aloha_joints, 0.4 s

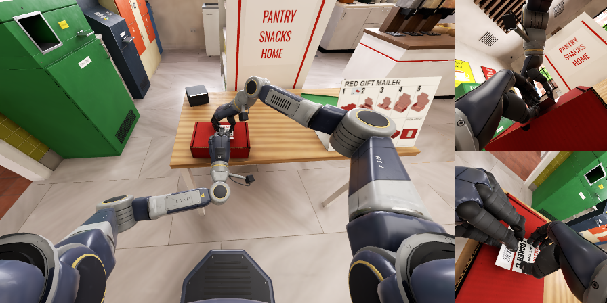R joints 15 89 -90 54 111 -57 -47, 618 15 892, 11 0 -99, 21 98 2, 41, tips 16 19 124, 22 74 126, 4 75 125, -12 76 122, -28 78 109. L joints 27 42 -101 95 -64 -77 97, 554 11 906, 92 0 -39, -39 0 -92, 18, tips 15 -28 125, 24 -61 125, 7 -61 125, -10 -40 66, -21 -39 60. Torso joints 487. Base. Head 0 50. Camera 111 0 1344, 64 0 -77, 0 -100 0
[0.469, 0.737, -1.771, 1.667, -1.118, -1.340, 1.700, 0.18, 0.015, -0.028, 0.125, 0.024, -0.061, 0.125, 0.007, -0.061, 0.125, -0.010, -0.040, 0.066, -0.021, -0.039, 0.060, 0.256, 1.551, -1.568, 0.947, 1.939, -0.994, -0.822, 0.43, 0.016, 0.019, 0.124, 0.022, 0.074, 0.126, 0.004, 0.075, 0.125, -0.012, 0.076, 0.122, -0.028, 0.078, 0.109, 0.487, 0.000, 0.000, 0.000, -0.002, 0.872]

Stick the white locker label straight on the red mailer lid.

[0.502, 0.706, -1.821, 1.732, -1.148, -1.379, 1.662, 0.15, 0.015, -0.032, 0.124, 0.024, -0.061, 0.125, 0.007, -0.061, 0.125, -0.010, -0.040, 0.066, -0.021, -0.039, 0.060, 0.256, 1.544, -1.571, 0.943, 1.938, -0.992, -0.827, 0.45, 0.016, 0.018, 0.124, 0.022, 0.075, 0.125, 0.004, 0.075, 0.125, -0.013, 0.076, 0.122, -0.027, 0.078, 0.109, 0.487, 0.000, 0.000, 0.000, -0.004, 0.871]
